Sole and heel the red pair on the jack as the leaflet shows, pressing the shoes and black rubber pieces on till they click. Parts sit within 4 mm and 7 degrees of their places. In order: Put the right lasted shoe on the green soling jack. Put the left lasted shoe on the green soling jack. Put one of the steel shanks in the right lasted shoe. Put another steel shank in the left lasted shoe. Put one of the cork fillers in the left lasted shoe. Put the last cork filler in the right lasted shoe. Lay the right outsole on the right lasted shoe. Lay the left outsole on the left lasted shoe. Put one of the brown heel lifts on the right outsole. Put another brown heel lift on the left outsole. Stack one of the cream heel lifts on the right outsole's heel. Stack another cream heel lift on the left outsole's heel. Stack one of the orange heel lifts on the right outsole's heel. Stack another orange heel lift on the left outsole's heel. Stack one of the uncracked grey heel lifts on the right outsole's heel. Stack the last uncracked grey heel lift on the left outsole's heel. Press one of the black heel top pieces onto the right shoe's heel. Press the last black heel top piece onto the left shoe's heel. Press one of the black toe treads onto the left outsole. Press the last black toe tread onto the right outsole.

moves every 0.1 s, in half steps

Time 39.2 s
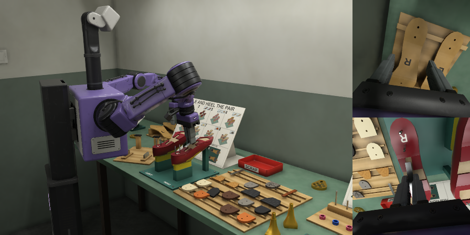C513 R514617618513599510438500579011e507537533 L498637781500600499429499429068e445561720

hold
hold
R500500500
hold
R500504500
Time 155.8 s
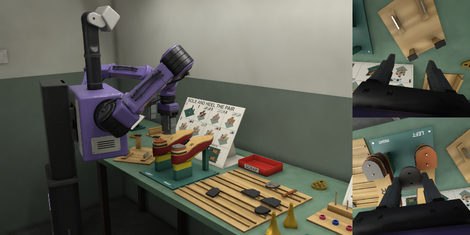C513 R488608631501600500438501579045e500524553 L463606697500600500448500586068e388550734

R437538531
hold
R485516507
hold
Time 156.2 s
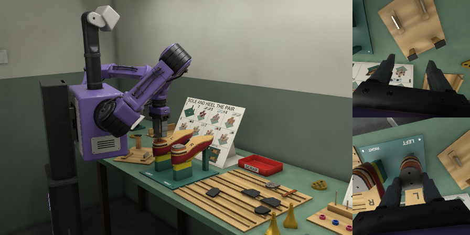C513 R480613635500600500438500579045e500524560 L464606697500600500448500586068e388550734

hold
hold
hold
R502504500500498500500
R502508500
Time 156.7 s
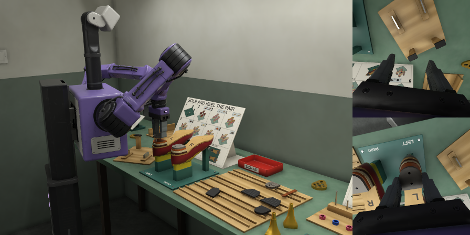C513 R480613635500600500438500578045e500524561 L463606697500600500448500586068e388550734

R502512500498498500500
R500514500
R500514500
R500514500
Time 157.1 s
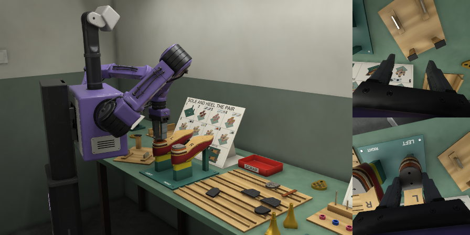C513 R480615635500600499437501578045e500524562 L463606697500600500448500586068e388550734

hold
hold
hold
hold
R500506500
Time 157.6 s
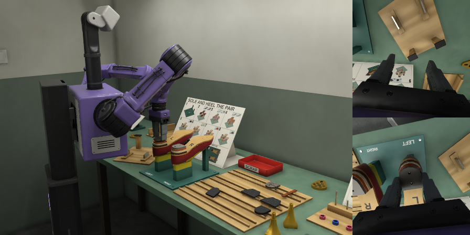C513 R480616635500600499437501578045e500525562 L463606697500600500448500586068e388550734

R500510500
hold
R500506500500500500511
hold
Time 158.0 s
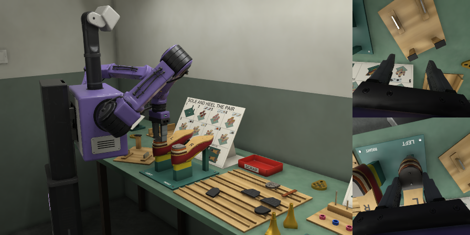C513 R480617635500600499437501578056e500525563 L463606697500600500448500586068e388550734

hold
hold
R500496500
R502474498
R507448493500500500497e495490467
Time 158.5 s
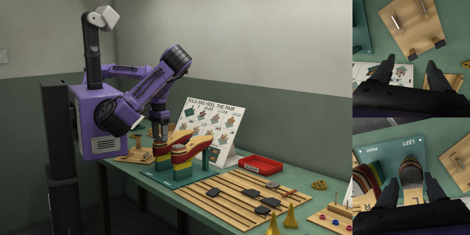C513 R480616635500600499437501578056e500525563 L464606697500600500448500586068e388550734

R529436468e500492434
R553440438e504500404
R576460412e508512380
R589482397e511526370
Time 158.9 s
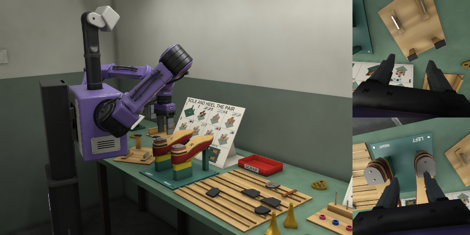C513 R488607626500600500437500578053e500524550 L463606697500600500448500586068e388550734

R594496390e507538368
R596504388500502500500e501546372
R598506388e495552375
R598508386e486556380
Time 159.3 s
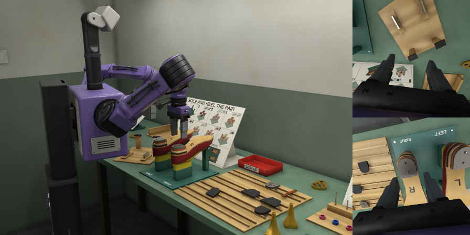C513 R503607609500600501438499578053e501531529 L463606697500600500448500586068e388550734

R598510386e483564390
R598514386e479566398
R598520388e478572408
R596528388
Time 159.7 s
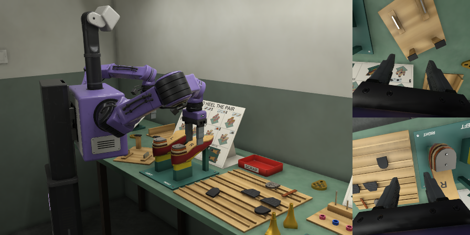C513 R518609592500600501438499578053e498541512 L463606697500600500448500586068e388550734

R596536388498502500500
R594544390
R594548392
R594552392
